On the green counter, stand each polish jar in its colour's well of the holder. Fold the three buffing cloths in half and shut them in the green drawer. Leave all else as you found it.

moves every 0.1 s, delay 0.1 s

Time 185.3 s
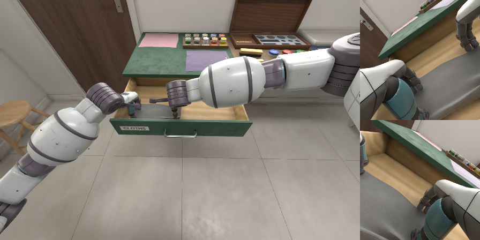C552 R496629371500600506502494600050t521523653i530593655m506594655e604538319 L446629366500600506499506400050t521476653i530407655m506407655e370610254

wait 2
R499500500t500497500 L500499501
R499498500t500500501i500498500m500498500 L500497502t501504501i500498500m500498500
R498496500499500500500t500503500i500497500m500499500 L500494504499500500500t501507501i500496500m500496500
R498494500498500500500t501516498i500490499m500495499 L499492507498500500500t500503500m500496500
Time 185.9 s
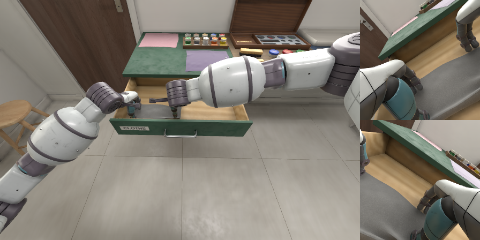C552 R496628370500600506502494600051t521521654i530593655m506593655e604537319 L446628366500600506499506400055t522481653i530406655m506406655e370610254

R497494499497499500500t500503500i500499500m500498500 L499494510497500500500t499500500
R496496497497499500500m500499500 L499499513497501500500
R495500496497500500500 L499501514497501500500t500499500
R496503497 L498502513
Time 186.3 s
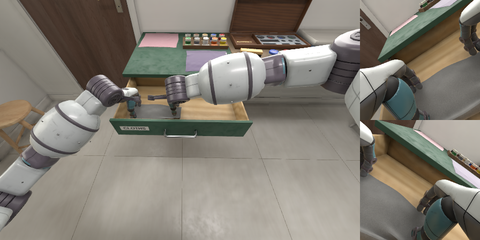C552 R495626369500600502501498600043t521527653i530590655m506590654e603536320 L445627370500600502498502400059t521482653i530403655m506403655e371609259

R498504498498500499500 L499503509499500500500
R499503499 L499505505499500500500
R500502500499500500500
hold
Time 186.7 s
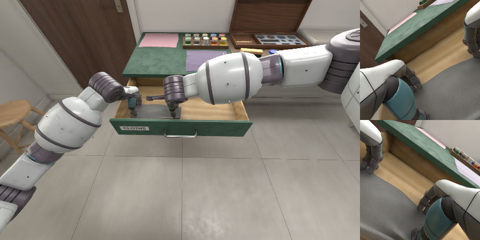C552 R494628369501600500501500600045t521525654i530591655m506591654e602536320 L445628373500600500498500400059t521482653i530403655m506403655e373609262

hold
hold
L500501500
R500502500 L500502500
R500503500 L500503500
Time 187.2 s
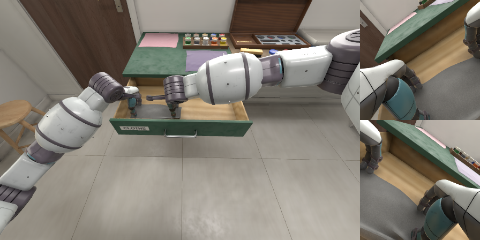C552 R494628369500600500501500600045t521525654i530591655m506591654e602536320 L445628373500600500498500400059t521482653i530403655m506403655e373609262

R500503500 L500503500
R500503500 L500503500
R500503500 L500503500
R500503500 L500504500
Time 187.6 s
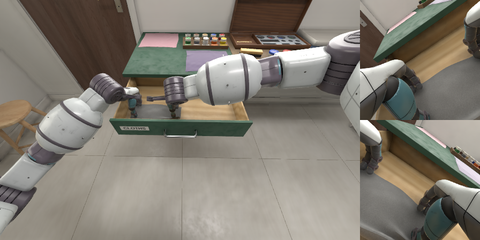C552 R494629369500600500501500600045t521525654i530591655m506591654e602537320 L445629373500600500498500400059t521482653i530403655m506403655e373609261

R500503500 L500504500
hold
Li500500499
R500504500 Lt500499500
Rt500500499
R500503500t500505500i500496500m500497500 Lt500496500i500504500m500503500
Rt500508500i500493500m500493500 L500503500t500493500i500507501m500507500
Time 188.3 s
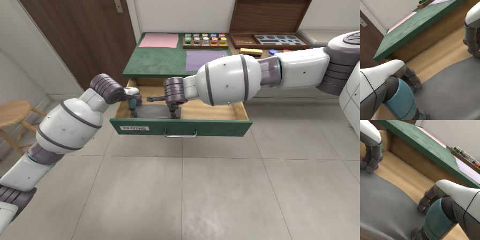C552 R494629369500600500501500600045t521525653i530591655m506591654e602538320 L445630373500600500498500400059t521482653i530403654m506403654e373610261

Rt500511500i500490500m500490500 Lt500490500i500510501m500510500
Rt500512500i500489500m500489500 Lt500488500i500511500m500512500
Rt501507499i500495499m500498500 Lt500489500i500512500m500512500
Rt502521494i500487496m500494498 Lt500489500i500512500m500512500
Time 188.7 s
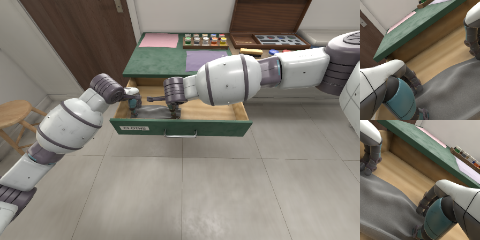C552 R494629369500600500501500600027t521534653i530581655m506581654e602538320 L445629373500600500498500400042t521475654i530413655m506412654e373610261

Rt504534487i500478492m500489496 Lt500489500i500505500m500505500
Rt504535486i500477492m500487496 Lt501495500i500504500m500505500
R500502500t503522490 Lt501494500m500502500
R500502500t503521491m501494498 Lt501492498i500505499m500502499
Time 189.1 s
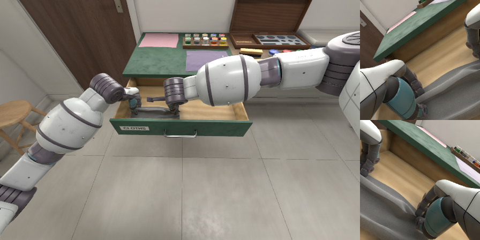C552 R494630369500600500501500600000t522552649i531570652m506572652e602538320 L445629373500600500498500400023t521465654i530422655m506422655e373609261

R500503500t502518493i498485495 Lt502478493i500514495m500506497
Rt501513495i498488496m500496499 Lt504468489i499520493m500510496
Rt501507498i499491498m500497500 Lt502478493i499514495m500508498
Rt501503500i500494499m500498500 Lt501488496i500509497m500504499
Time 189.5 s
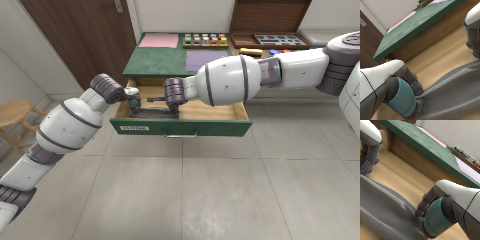C552 R494630369500600500501500600000t522553649i530570653m506572652e602538320 L445630373500600500498500400002t522451650i530431653m506428652e373610261

Rt500500501i500496499m500499500 Lt501492498i500508498
Rt500498501i499498499 L499503500t501496499i500505499m500501500
Rt500497501i499499500m500500501 Lt500499500i500503499
Rt500496502i500500501 Lt500501501i500502500m500500501
Ri500501501m500501501 Lt500502501i500501500
Rt500497501 Lt500503501m500499501
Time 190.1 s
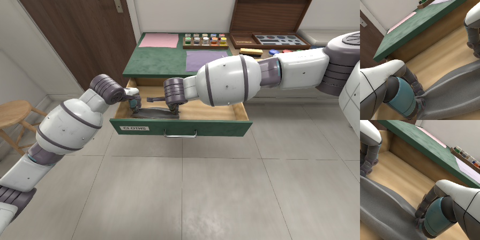C552 R494630369500600500501500600002t522548651i529569653m506571654e602538320 L445630373500600501498501400001t522452651i530431653m506429653e373610261

Rm500500501
Lt500503501i500500501
hold
Rt500498501 Li500499500
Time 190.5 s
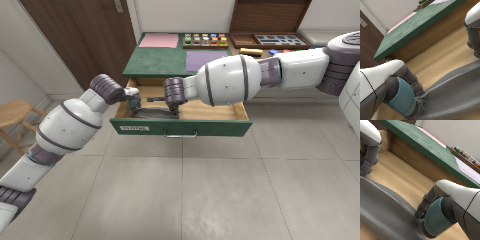C552 R494630369500600500501500600003t522547652i529569654m506571654e602538320 L445630373500600501498501400003t522454652i530431654m506429653e373610261

Rm500501500 Li500499500
Lm500500501
Rt500498501
Lt500502501
R500503500
Rt500497501i500502501 Lm500499501
R500504500t500492501i500507501m500506501 Lt499508501i500492501m500492501
Rt500483501i500516501m500515501 Lt499519501i500480501m500482501
Rt500477501i500522501m500520501 Lt500526501i500477501m500473501
